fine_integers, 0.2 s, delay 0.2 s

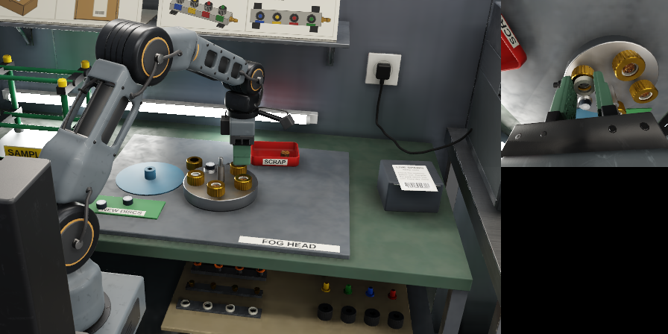R 530 -232 89, 0 -1 -100, -99 -13 0, 27. Base. Camera -670 -404 698, 88 11 -47, 14 -99 3
52950,-23237,8856,23618,-20645,38,2665,0,0,0

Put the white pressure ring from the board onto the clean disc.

53201,-16288,8676,23650,-20670,42,2140,-6,0,-1
